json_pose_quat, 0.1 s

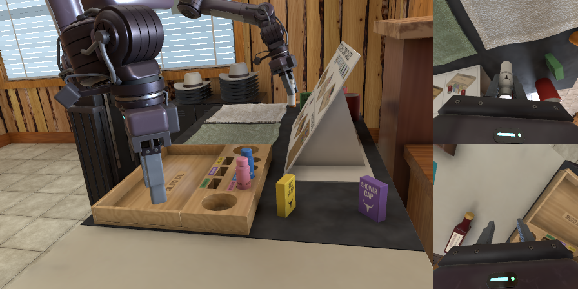R 403 -362 133, 0 0 -100, -77 64 0, 49. L 324 465 102, 34 -3 -94, 9 100 0, 26. Base. Camera 725 -691 341, -51 80 -33, 86 51 -9
{"right": {"position": [0.403, -0.362, 0.133], "rotation": [0.001, 0.425, -0.905, -0.001], "gripper": 0.049}, "left": {"position": [0.324, 0.465, 0.102], "rotation": [0.172, 0.043, 0.984, -0.008], "gripper": 0.026}, "base": [0.000, 0.000, 0.000]}

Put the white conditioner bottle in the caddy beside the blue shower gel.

{"right": {"position": [0.404, -0.362, 0.133], "rotation": [0.001, 0.425, -0.905, -0.002]}, "left": {"position": [0.328, 0.435, 0.113], "rotation": [0.171, 0.064, 0.983, -0.012], "gripper": 0.024}}
